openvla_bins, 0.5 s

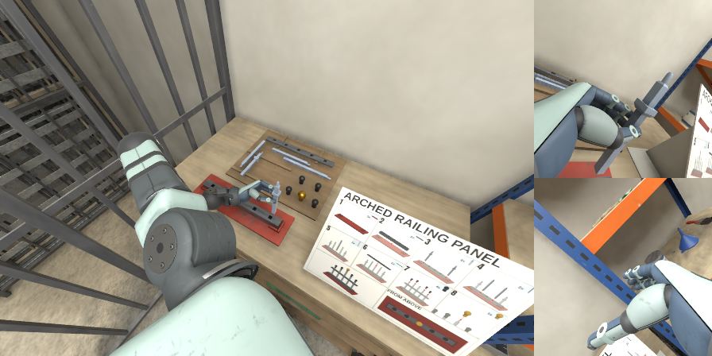R 500 235 142, -7 -79 61, 99 2 14, 81, tips 13 -10 103, 18 89 104, 3 90 105, -11 90 102. L 25 60 646, 87 40 -29, -49 73 -48, 7, tips 13 -26 105, 19 -46 106, 3 -45 105, -11 -43 102. Base. Head 54 52. Camera 687, 0 -62 -78

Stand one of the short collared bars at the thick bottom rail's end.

128 128 128 128 128 128 255 128 128 128 128 128 128 128 128 128 128 128 128 115 138 124 133 140 126 0 128 128 128 128 128 128 128 128 128 128 128 128 128 128 128 128 128
